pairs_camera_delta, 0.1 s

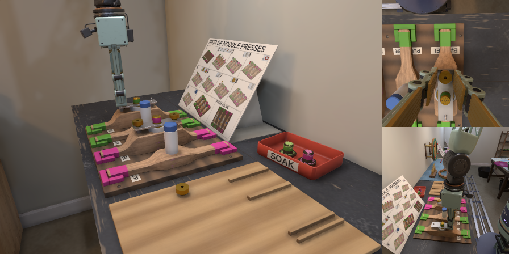R -227 -97 882, 4 93 37, -28 -34 90, 35. Camera 329, -3 -93 -37

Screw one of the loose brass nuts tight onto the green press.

position x=+0 y=+0 z=+0 rotation rx=-0.4 ry=-12.1 rz=-4.8
